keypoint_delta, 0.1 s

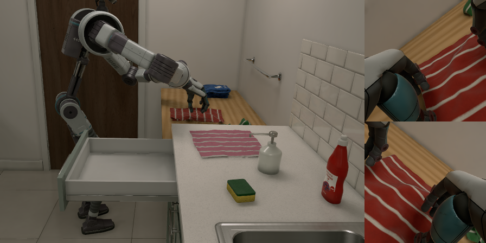R 123 634 2041, 2 100 1, 99 -2 17, 45, tips 21 25 153, 30 90 155, 6 90 155. L 124 634 2228, 3 100 0, -100 3 4, 44, tips 21 -26 153, 30 -90 154, 6 -91 154. Base. Camera 1503, 2 33 94, 100 -5 0

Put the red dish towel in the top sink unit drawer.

R501500501495500497504500498t500500500i500500500m500500500 L500500500505500500496500500t500500500i500501500m500501500 B500500500
